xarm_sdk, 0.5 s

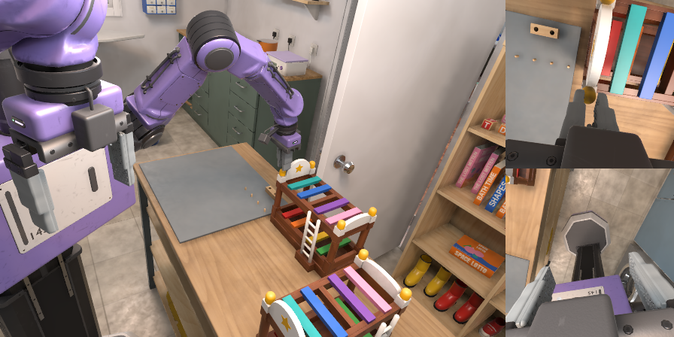R 348 -89 544, 0 0 -100, 0 -100 0, 94. L 336 579 246, 7 12 -99, 87 -49 0, 15. Base. Camera 644 -273 793, -37 76 -54, 87 49 10
right.set_servo_cartesian([348.0, -89.5, 544.1, 180.0, 0.0, -0.1])
right.set_gripper_position(850)
left.set_servo_cartesian([336.3, 579.3, 245.6, 179.8, -8.0, 61.0])
left.set_gripper_position(136)
base.move(0.0, 0.0, 0.0)

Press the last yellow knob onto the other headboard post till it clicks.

right.set_servo_cartesian([347.8, -89.8, 544.1, 180.0, 0.0, -0.1])
left.set_servo_cartesian([336.4, 579.0, 239.6, 179.7, -8.0, 61.0])
left.set_gripper_position(0)
base.move(-0.1, 0.0, 0.0)
